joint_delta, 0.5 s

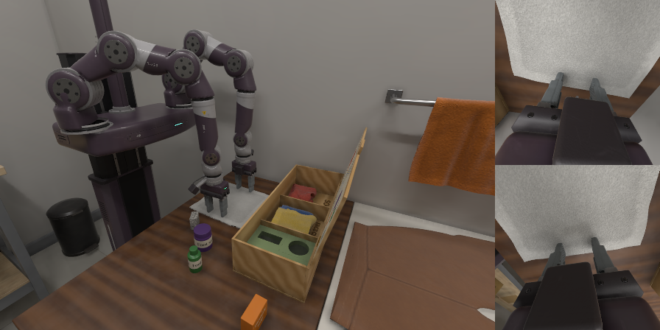R joints -40 56 35 85 2 2 -52, 329 39 23, 2 2 -100, 100 1 2, 53. L joints 10 42 58 85 3 -7 -104, 331 241 24, 3 1 -100, -100 2 -3, 53. Torso joints 841. Base. Camera 793 -530 532, -46 79 -41, 87 50 -1

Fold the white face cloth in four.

R500512500491500496500500 L499515499488500498502501 B500500500
